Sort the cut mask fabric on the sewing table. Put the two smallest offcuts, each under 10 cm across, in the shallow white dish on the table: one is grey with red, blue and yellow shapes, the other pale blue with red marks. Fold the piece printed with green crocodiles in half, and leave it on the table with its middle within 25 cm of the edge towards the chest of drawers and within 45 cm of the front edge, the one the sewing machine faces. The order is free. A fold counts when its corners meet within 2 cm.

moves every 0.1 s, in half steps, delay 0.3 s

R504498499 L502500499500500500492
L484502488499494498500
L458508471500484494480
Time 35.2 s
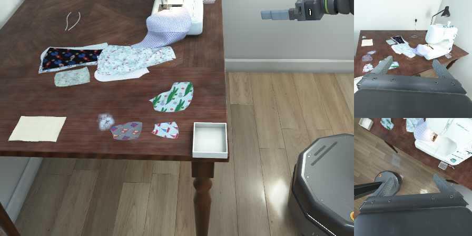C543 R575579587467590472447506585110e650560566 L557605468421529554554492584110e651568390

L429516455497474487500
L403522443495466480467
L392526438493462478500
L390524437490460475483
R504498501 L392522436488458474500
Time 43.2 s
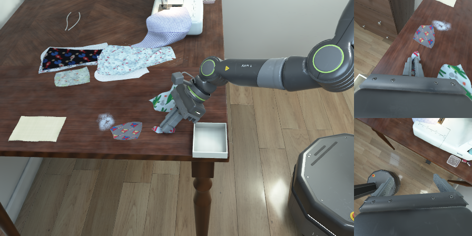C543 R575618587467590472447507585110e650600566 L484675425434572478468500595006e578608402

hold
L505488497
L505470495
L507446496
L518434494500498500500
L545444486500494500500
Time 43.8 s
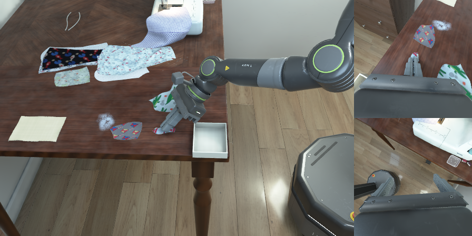C543 R575619587467590472447507585110e650600566 L484673425435572478468500595002e578607400

L570462476500490502500
L586478470500488502500
L595488468500488502500
L597492467499486504500
L593494468499486504500
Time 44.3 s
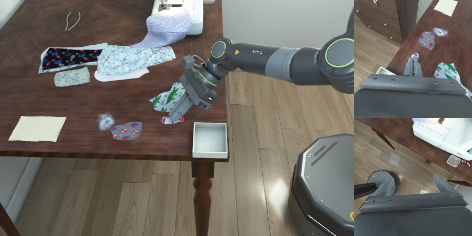C543 R575618587467590472447507585110e650600566 L495660421435572474463500593002e583597386

L577494474498488501500
L559496480498492500500
L532498489500496500500
L511498497
hold
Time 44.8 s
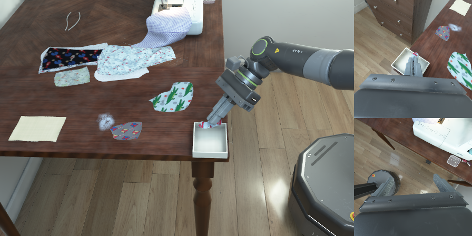C543 R576618587467590472447507585110e650599566 L519659414437570466453500588002e595593377

hold
hold
hold
L504498499
hold
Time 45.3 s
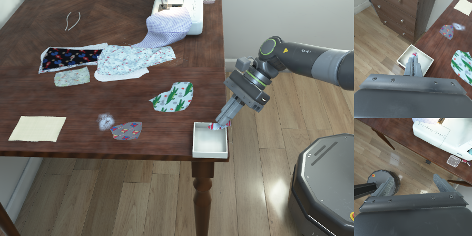C543 R575618587467590472447507585110e650599566 L521658413438570466452500588002e596593377

L504498499
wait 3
L488510499
L473524499
L471540499
L478550499
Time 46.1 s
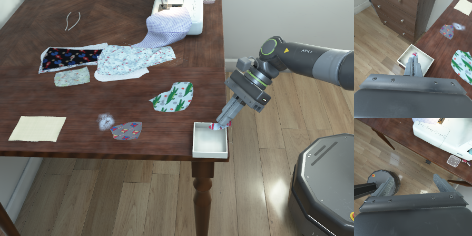C543 R576618587467590472447507585110e650600566 L520659413438570466452500588002e596594377

L490544500
L500532500500500500528
L504516501
hold
L504498501
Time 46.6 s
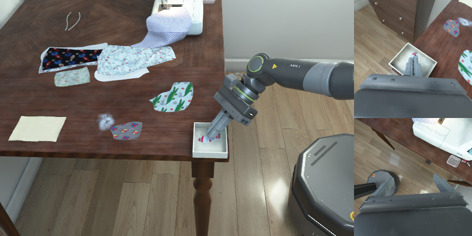C543 R575618587467590472447507585110e650600566 L515671412438570465451500587002e598603384

hold
L504496501
L506496501
hold
hold
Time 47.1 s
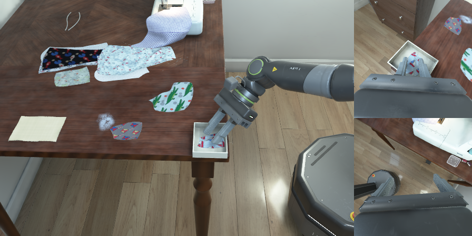C543 R575619587467590472447507585110e650600566 L516672413438571466451500587030e598604385

hold
L506478501
L507456504
L500440508500500502500
L484434513500500502504
L453452521499500504500
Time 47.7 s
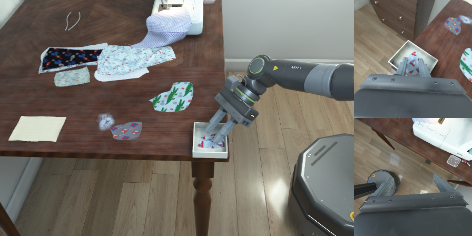C543 R575619587467590472447507585110e650600566 L516667413438570466452500588030e597601382

L423478528497500505507
L410494529
L410496531499502504506
L412496530499502506500
L412496530496502507503
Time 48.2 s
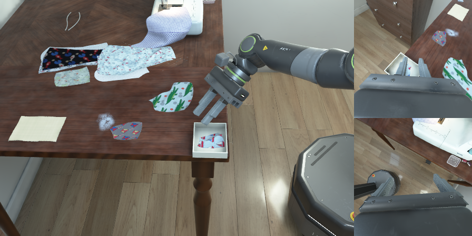C543 R575619587467590472447507585110e650600566 L503658419436568465452500588037e584599387

L412496531496502507500
L414498530499502506500
L426498525499502504500
L446498519497502503500
L472496512
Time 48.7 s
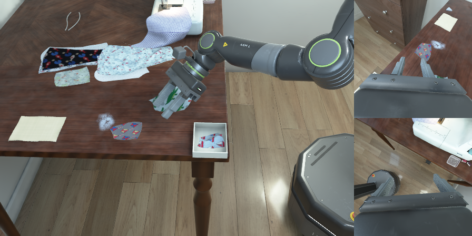C543 R575618587467590472447506585110e650600566 L477657426432564464453500588043e571605405

L495496503500500502503
hold
hold
hold
hold
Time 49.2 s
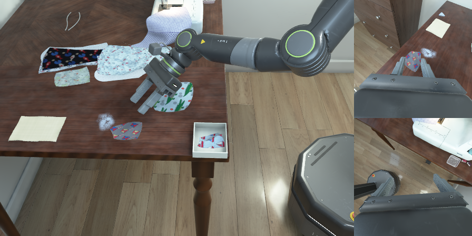C543 R575619587467590472447507585110e650600566 L467657430431563463453500588043e566606413

hold
hold
L493508494
L480522489
L467536483
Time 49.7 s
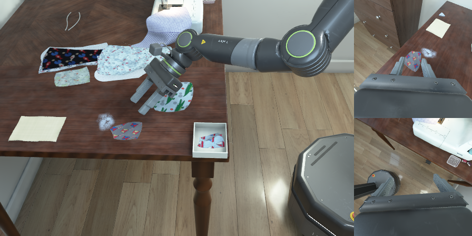C543 R575619587467590472447507585110e650600566 L467657430431562463453500588046e566606413

L462544480
L471544484
L484542490500502502500
L495534495
L502524499
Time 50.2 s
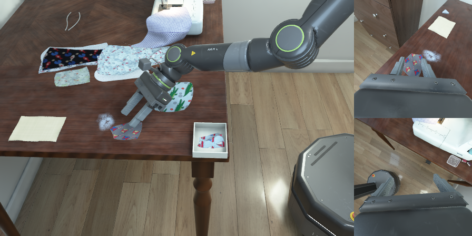C543 R575619587467590472447507585110e650600566 L458670425431563464453500588046e561607424

L504516501
L504508499500500500488
L504504499
L504506499500500498490
hold
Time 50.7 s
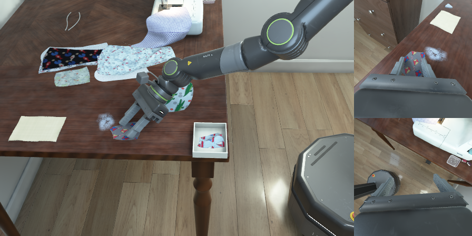C543 R576618587467590472447507585110e650600566 L457675425430562464454500589046e559607430

L504508499
L507508498500500498490
L507510498500500498490
L507508498500498498490
hold
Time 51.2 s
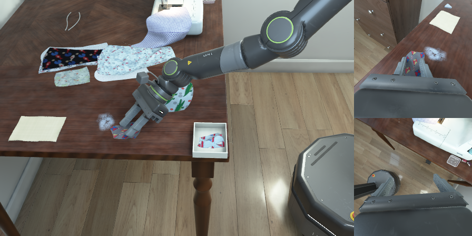C543 R576619587467590472447507585110e650600566 L457675425430562464454499589036e559607431

L507506498500500498490
L507506496500500498490
L507506496501500496490
L507506496499498496490
L507506496499498498490
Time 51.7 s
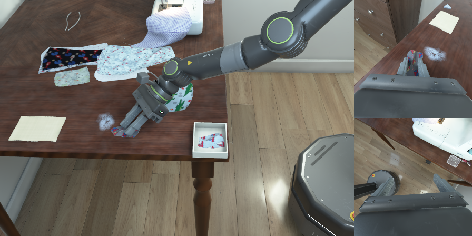C543 R575618587467590472447507585110e650600566 L457675425429561465454499589026e559607431

L507506498500500498492
L507506498500500498492
L507506496500500498492
hold
L507506496500498498495
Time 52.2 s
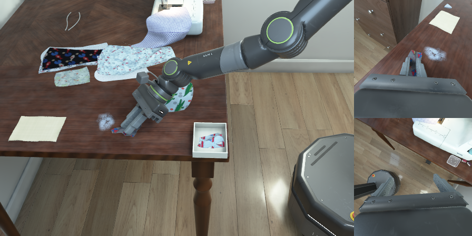C543 R576618587467590472447507585110e650600566 L457675425430562464454499589015e559607431

hold
hold
L511488499
L515466500
L520440501
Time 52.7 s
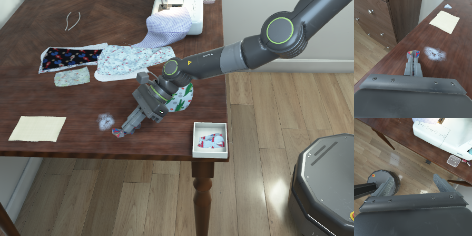C543 R576618587467590472447507585110e650600566 L457675425430562464454499589002e559607431

L537430501500496500500
L565444494500490498500
L591466484503484497500
L605482477503480495500
L610492474503480495500
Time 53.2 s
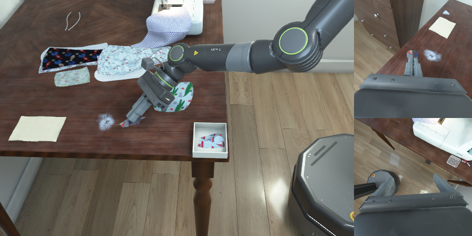C543 R575618587467590472447507585110e650600566 L466662425432563462451499587002e566606414

L612494474503478495500
L612494474503478495500
L612494474503478495500
L610496474503478495500
L596496479503480497500
